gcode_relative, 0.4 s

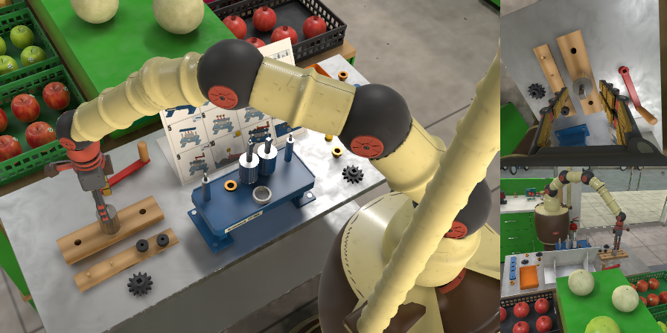R 593 469 131, -1 0 -100, 96 -29 0, 68. Base. Camera -171 591 1233, 48 -36 -80, -56 -83 3

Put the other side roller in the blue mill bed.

G91 G1 X-2.3 Y1.1 Z-37.5 A0.0 B0.0 C-0.3 S67.9
